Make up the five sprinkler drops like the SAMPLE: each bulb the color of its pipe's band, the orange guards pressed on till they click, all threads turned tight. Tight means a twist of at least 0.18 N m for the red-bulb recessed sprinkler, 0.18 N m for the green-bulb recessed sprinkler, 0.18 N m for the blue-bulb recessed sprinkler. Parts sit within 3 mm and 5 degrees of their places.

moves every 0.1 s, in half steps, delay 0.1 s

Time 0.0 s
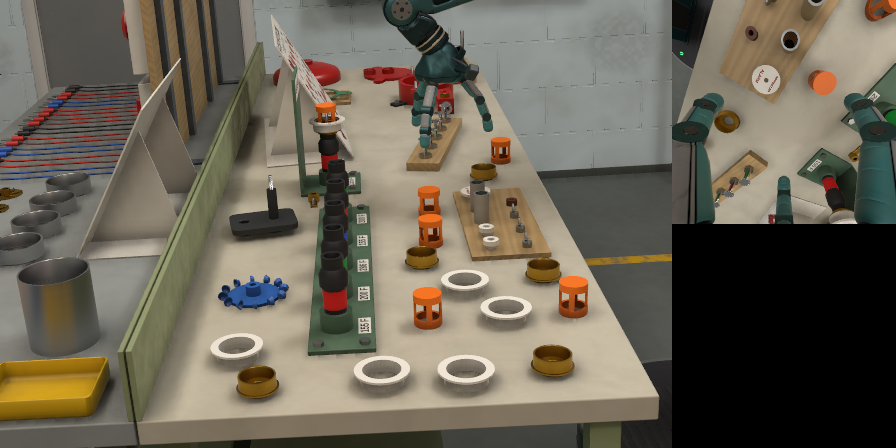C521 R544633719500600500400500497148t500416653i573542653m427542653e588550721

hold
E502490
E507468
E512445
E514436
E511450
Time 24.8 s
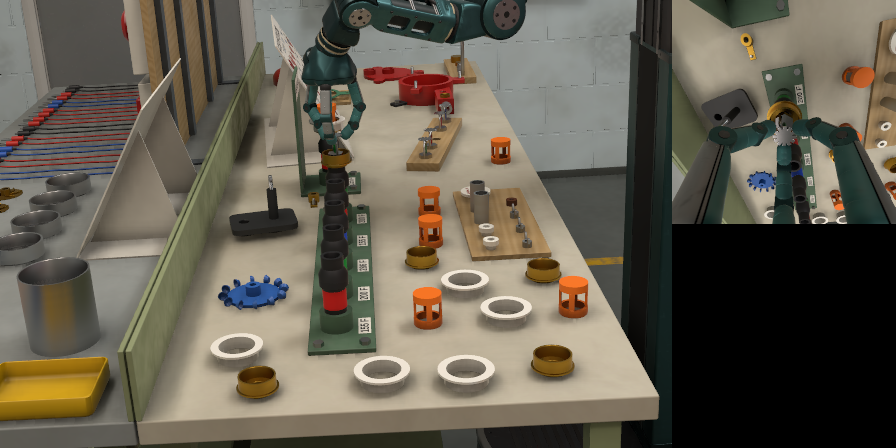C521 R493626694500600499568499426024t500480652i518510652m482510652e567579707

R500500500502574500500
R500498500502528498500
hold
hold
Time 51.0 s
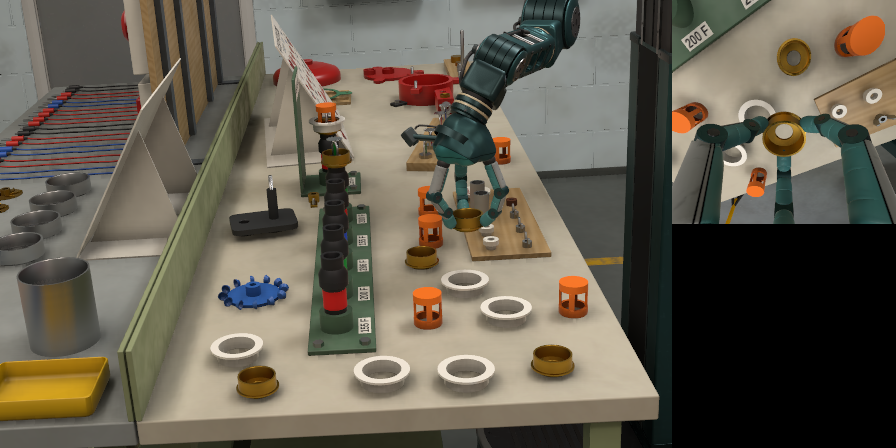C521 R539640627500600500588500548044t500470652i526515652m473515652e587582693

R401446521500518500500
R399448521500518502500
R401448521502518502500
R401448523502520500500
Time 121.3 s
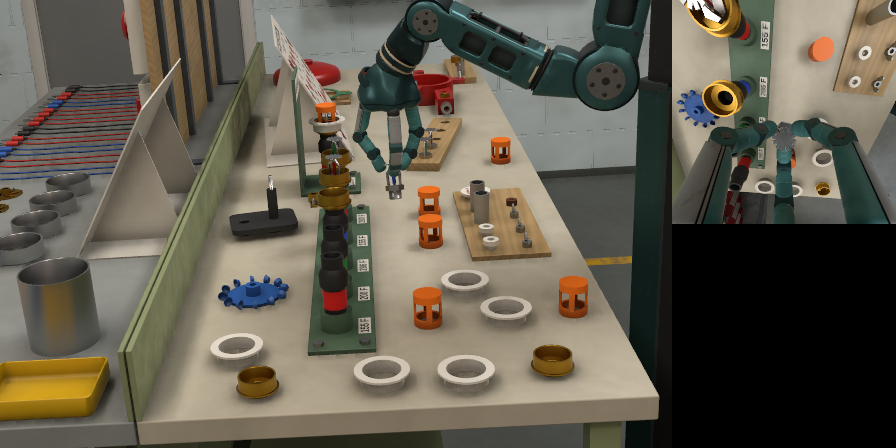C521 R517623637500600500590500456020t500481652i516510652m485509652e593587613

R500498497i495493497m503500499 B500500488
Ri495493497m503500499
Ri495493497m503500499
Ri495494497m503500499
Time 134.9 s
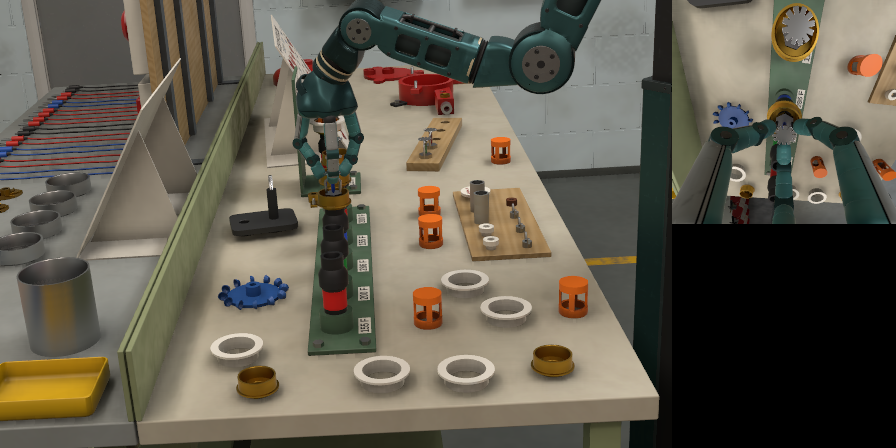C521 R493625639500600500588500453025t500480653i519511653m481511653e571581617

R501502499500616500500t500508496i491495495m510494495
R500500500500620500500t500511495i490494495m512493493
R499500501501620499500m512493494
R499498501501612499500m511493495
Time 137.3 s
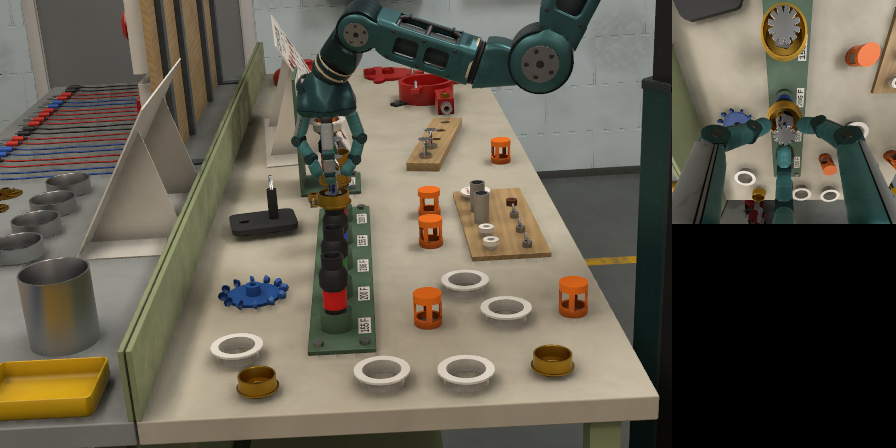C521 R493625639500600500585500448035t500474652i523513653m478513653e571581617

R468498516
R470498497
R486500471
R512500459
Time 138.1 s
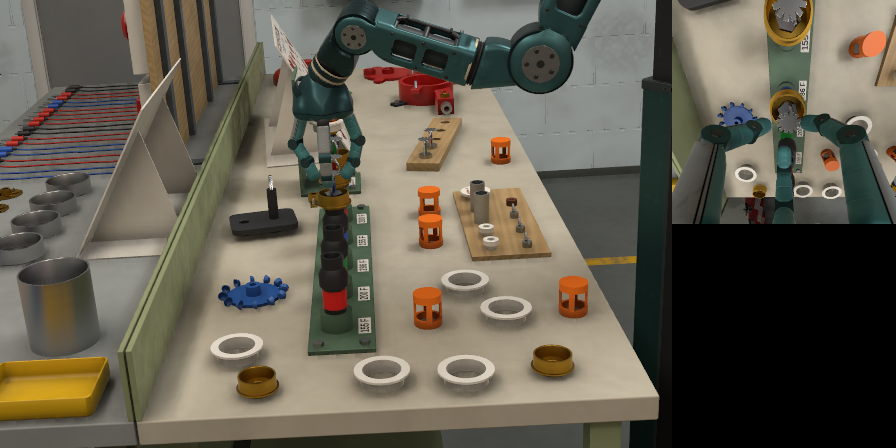C521 R493625634500600500585500448036t500474652i523513653m477513653e573582615

R529504539i501500500
R521506550t500506499
R506506547t500509498
R481500532t500507499
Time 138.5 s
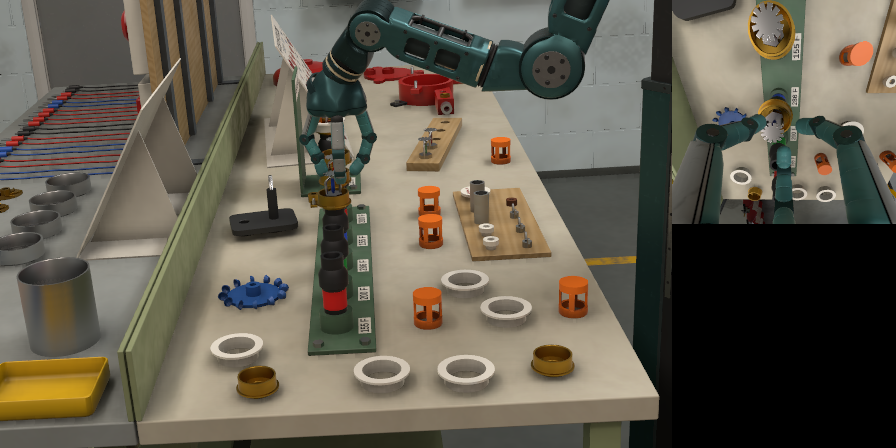C521 R497625641500600500585500448037t500472653i522513652m477513653e575582617

R462498517t500501500
R449498501t500499500
R447500489m509495497
R465502476m511493496
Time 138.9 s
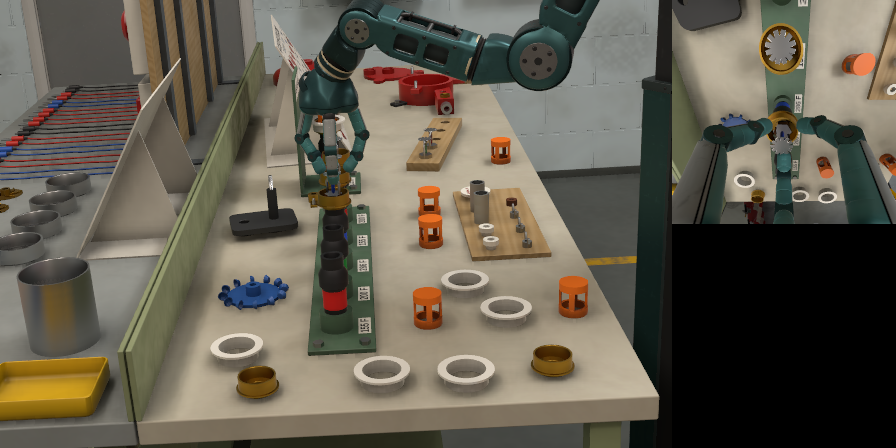C521 R490625642500600500586500448040t500474652i523513652m471517654e567579619

R490500461m506497498
R516498457m501500500
R533500454
R537500466i491495498m498501501
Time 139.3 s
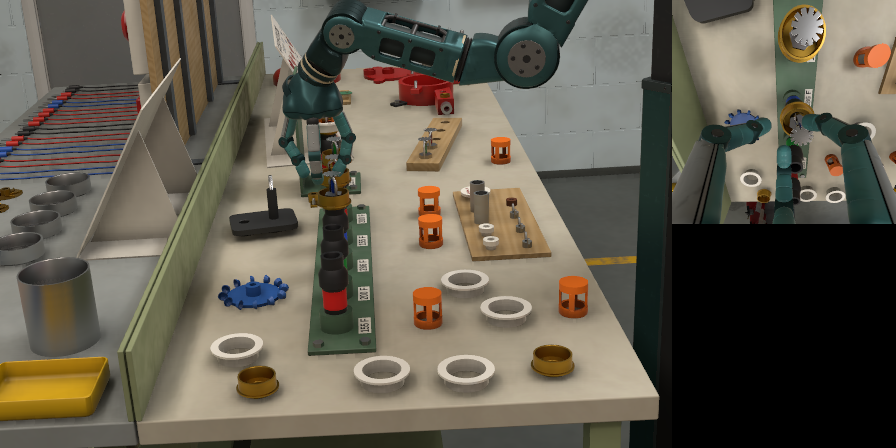C521 R488625638501600500585500448040t500474652i530517654m479512651e567579616

R539500490i491495498
R535502519i497498499
R531504540i499500500
R523506552i501501500
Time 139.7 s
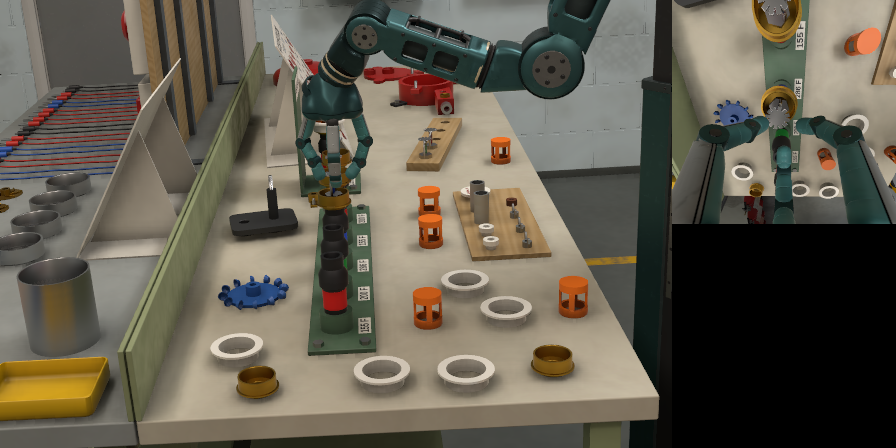C521 R495625635499600500586501449039t500467654i521512652m478513652e575583615

R506504547t500509498
R478498532t500508498
R459498517t500502500
R449498501t500499500
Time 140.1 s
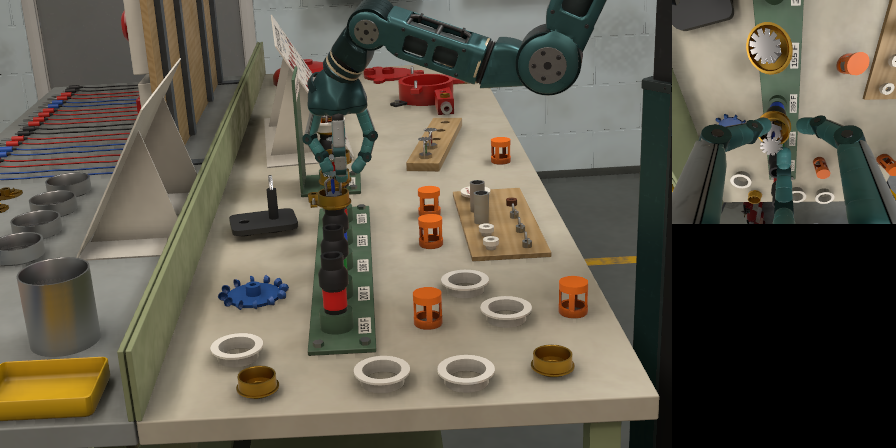C521 R496626643501600499585499448038t500475652i522513652m474515653e573582618

R450500489m509495498
R467502474m511494497
R490500461
R516498457m501500499
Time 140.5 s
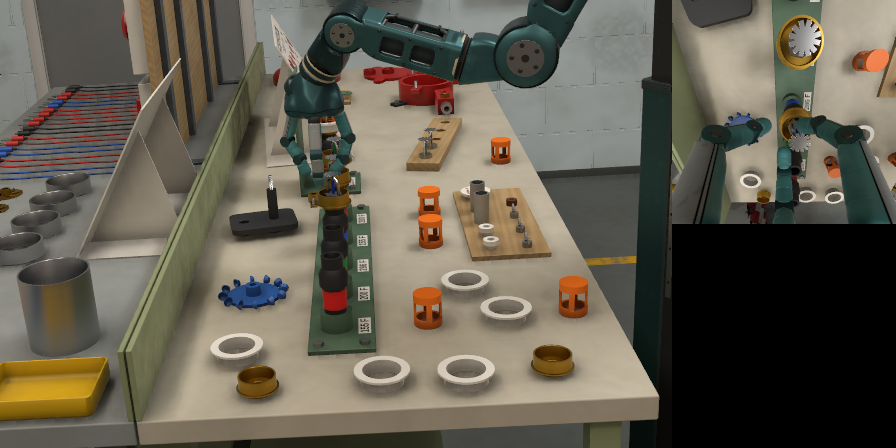C521 R487626640500600500585500448037t500474652i524514653m478513652e566579617

R533500454m499501500
R537500466i491495498m498501501
R539500490i491495498
R536502520i497498499
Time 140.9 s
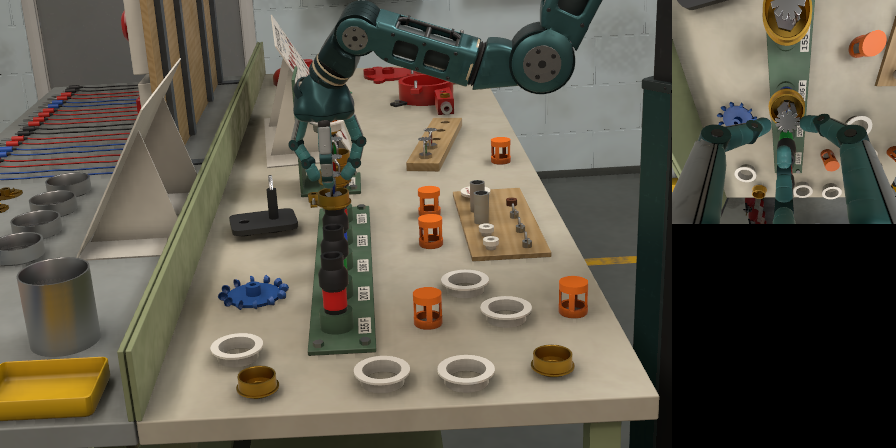C521 R494625633500600500585501448036t500474652i523513653m478513652e573582615

R529504542i501500500
R520506552t500506499
R506504547t500510498
R481498532
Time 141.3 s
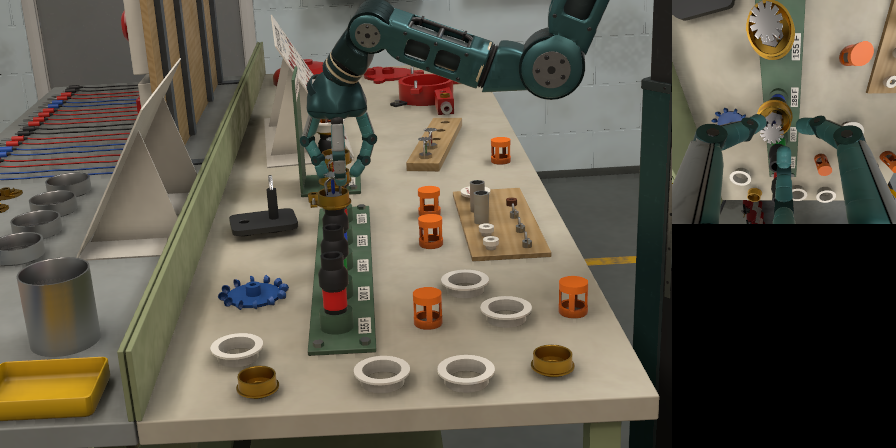C521 R497626640500600500585500448038t500470653i522513652m477513653e576583616

R462498517t500501500
R448500500t500499500
R447500489t500498500m509495497
R467502474m511494496
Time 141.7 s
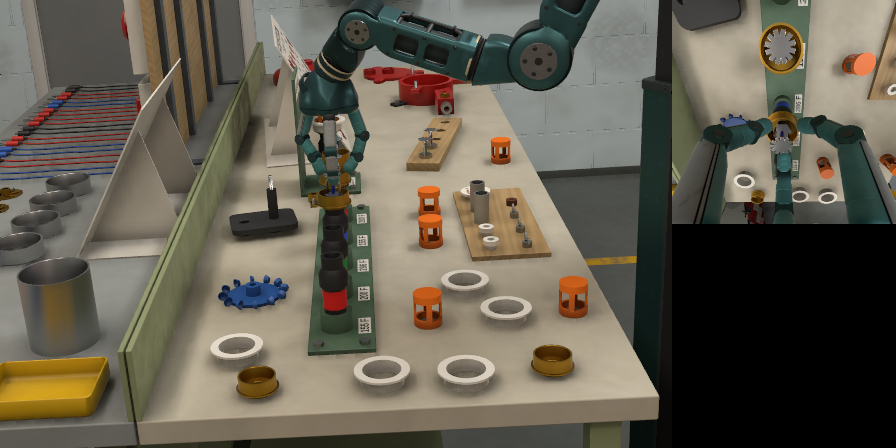C521 R490626642500600500586500448039t500475652i523513652m472516654e567579619

R490500461m505497498
R516498457m501500500
R533500454i496497499m498501501
R537500466i491495498
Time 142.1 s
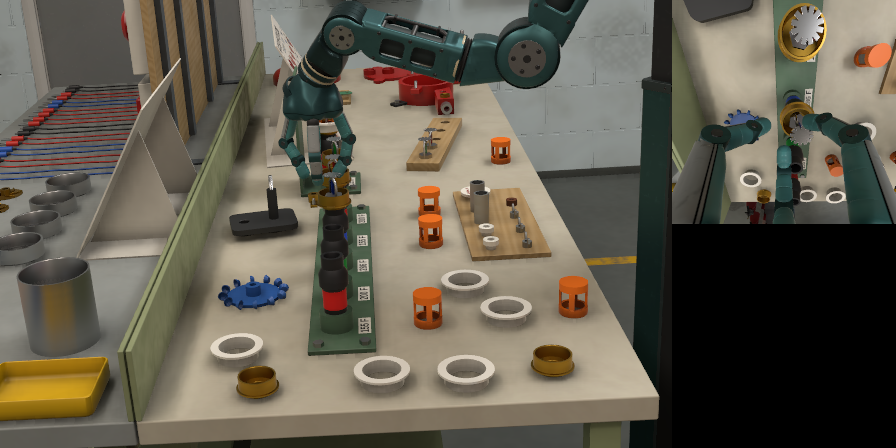C521 R490626637500600500585500448041t500474652i530517654m479512652e569580615

R538500492i491495498
R536502520i497498499
R529504542i500500499
R520506552t500506499i501501500
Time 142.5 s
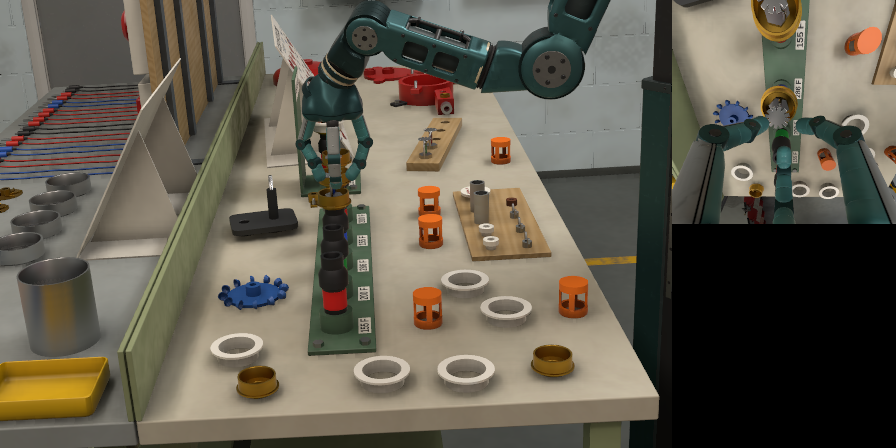C521 R495625635498600500586501449039t500467654i521512652m477513652e575583615

R506504547t500510498
R481498532
R462498517t500501499
R449500501t500499500m504498499
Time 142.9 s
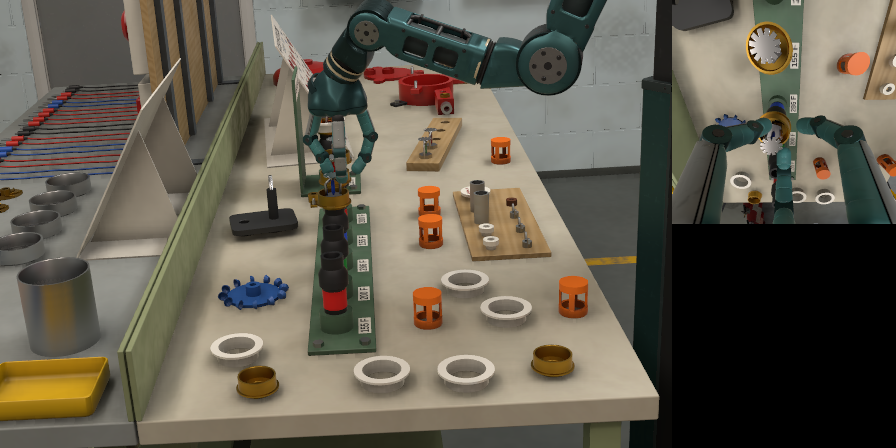C521 R496626643501600499586499448039t500475652i522513652m472516654e572581618

R447500489m509495498
R467502474m511493497
R489500462m506497498
R514498456m501500500
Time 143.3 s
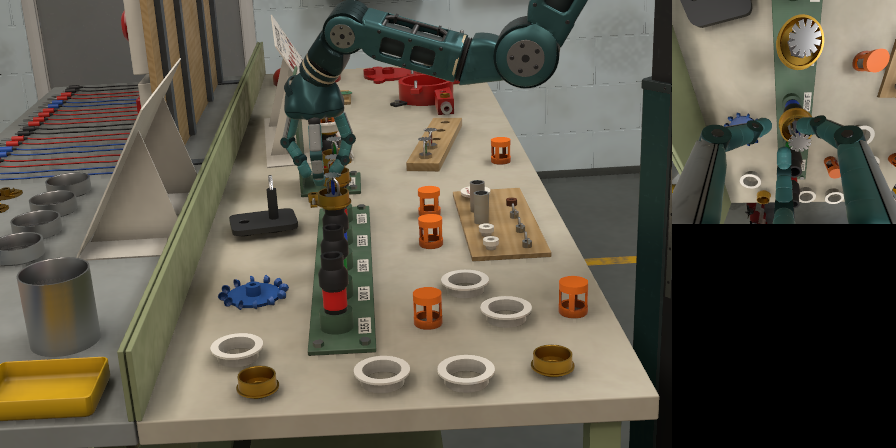C521 R487626641500600500585500448035t500474652i523513652m477513652e567579618

R531500452
R539500465i491495498m498501501
R539500490t500499500i491495497
R535502519i497498499
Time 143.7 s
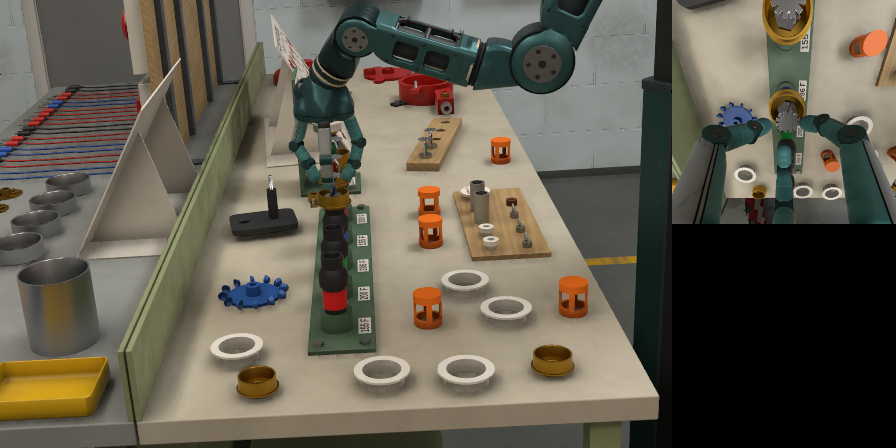C521 R493626634500600500585500448036t500474652i525514653m478513652e571581615

R529504542i501500500
R521506553t500505499
R507506548t500509498
R480498533t500508498
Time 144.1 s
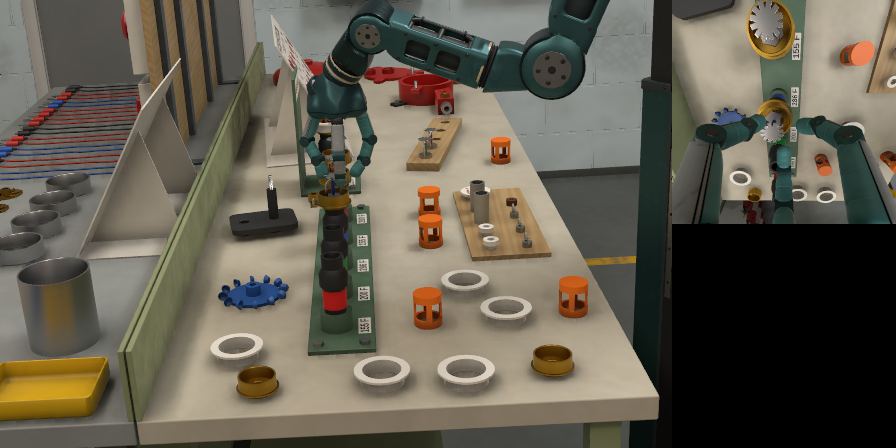C521 R497626640500600500585500448038t500469653i522513652m478513652e576583616

R461498515t500501500
R448500500
R447500489m509495497
R467500474m511494496
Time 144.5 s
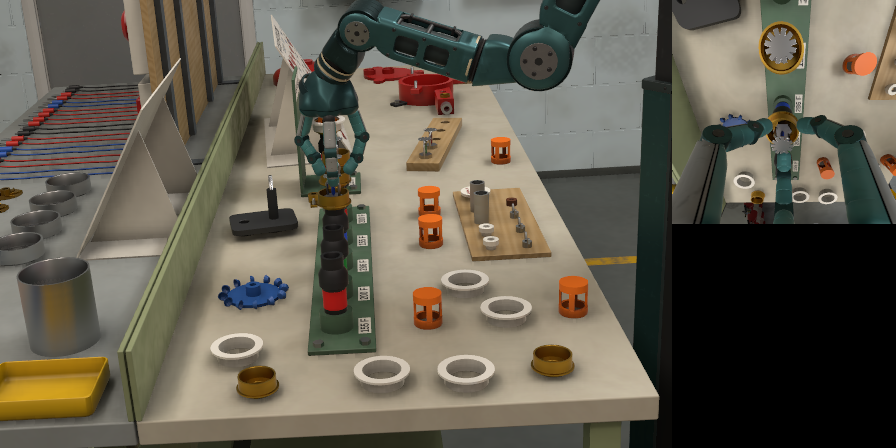C521 R490626642500600500586500448040t500475652i523513652m472516654e567579619

R489500462t500499500m505497498
R516498457m501500500
R530500457i496497499m498501501
R526502484i491495498
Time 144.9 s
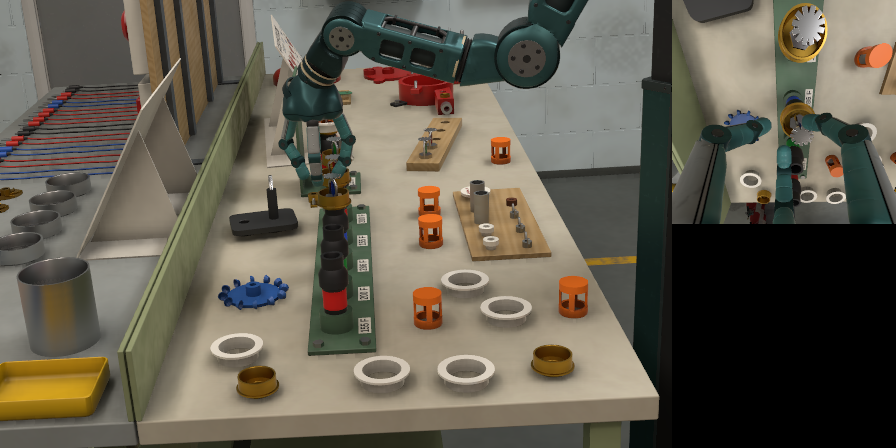C521 R490626637500600500585500448041t500474652i530517654m479512652e569580615

R516504521i491495498
R508504529i494496498
R502502518i499499499
Ri501501500
